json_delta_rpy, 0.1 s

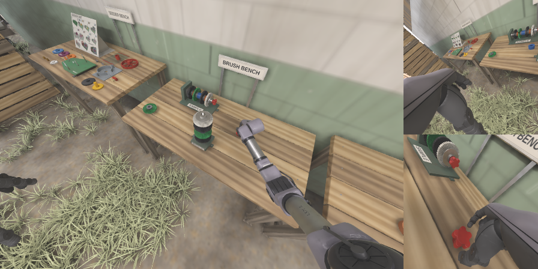R 582 -530 36, 1 0 -100, 84 -55 1, 34, tips 15 12 125, 23 79 126, 5 43 74, -11 40 66, -27 38 59. L 431 291 461, 0 0 -100, -100 0 0, 96, tips 15 12 123, 26 -105 124, 5 -106 125, -16 -106 122, -40 -102 103. Base. Head -27 55. Camera 224 -33 781, 51 -26 -82, -46 -89 0

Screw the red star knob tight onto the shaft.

{"right": {"position": {"x": -0.2, "y": -0.6, "z": -1.0}, "grip": 0.32, "thumb": {"thumb_x": -0.2, "thumb_y": -5.5, "thumb_z": 1.0}, "index": {"index_x": 1.0, "index_y": 9.6, "index_z": 1.0}, "ring": {"ring_x": 0.2, "ring_y": -0.5, "ring_z": 1.6}, "little": {"little_x": 0.3, "little_y": -0.1, "little_z": 1.1}}}
